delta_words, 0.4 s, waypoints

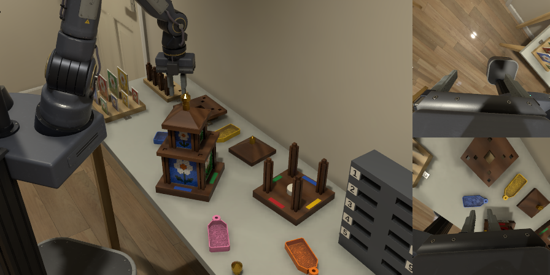R -113 712 1322, 0 100 0, 99 0 -15, 26. L -807 551 1681, 0 100 0, 94 0 -34, 110. Base. Camera 885, -2 56 83, 100 4 0

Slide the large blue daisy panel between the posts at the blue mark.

R left 126 down 1 away 94 ccw 16 L right 0 tipaway 0 B500500500
